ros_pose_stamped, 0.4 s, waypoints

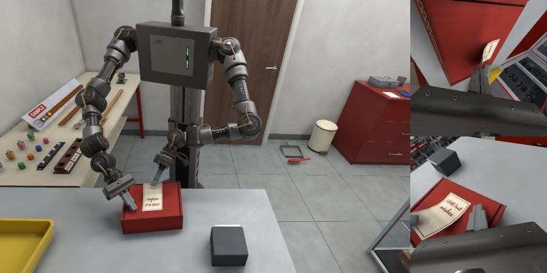R 662 34 100, 35 72 -60, 90 -44 0, 0. L 552 74 136, 71 -22 -67, 70 28 66, 0. Base. Camera 1167 385 809, -83 -15 -54, -23 97 7
right_pose: {position: {x: 0.6619, y: 0.0338, z: 0.1000}, orientation: {x: -0.758, y: -0.473, z: -0.381, w: 0.238}}
right_gripper: {position: 0.0000}
left_pose: {position: {x: 0.5521, y: 0.0741, z: 0.1357}, orientation: {x: 0.579, y: 0.705, z: 0.156, w: 0.378}}
left_gripper: {position: 0.0002}
base: {forward: 0.0000, left: 0.0000, turn_left: 0.000}

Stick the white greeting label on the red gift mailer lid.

right_pose: {position: {x: 0.6618, y: 0.0333, z: 0.0969}, orientation: {x: -0.759, y: -0.473, z: -0.379, w: 0.237}}
right_gripper: {position: 0.0002}
left_pose: {position: {x: 0.5469, y: 0.0720, z: 0.1090}, orientation: {x: 0.579, y: 0.705, z: 0.155, w: 0.378}}
left_gripper: {position: 0.0132}
base: {forward: -0.0001, left: 0.0000, turn_left: 0.000}
